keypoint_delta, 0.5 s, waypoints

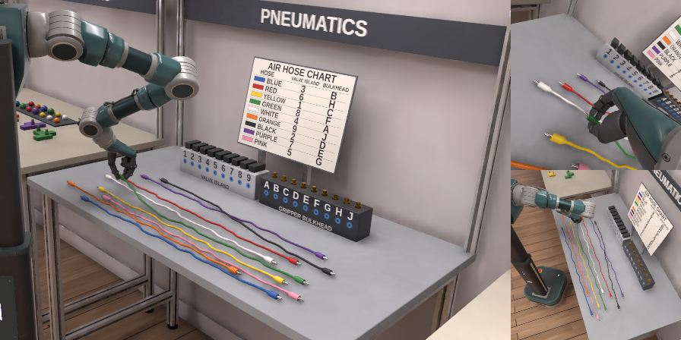R -398 655 1778, 0 100 0, 73 0 68, 9, tips 16 36 123, 23 62 125, 6 59 124, -10 42 56, -22 42 51. Base. Camera 714, 2 32 95, 100 -6 0

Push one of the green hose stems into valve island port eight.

R583479482499500509494501484t500511497i499495499m500494498r500500500l500500500 B500500500
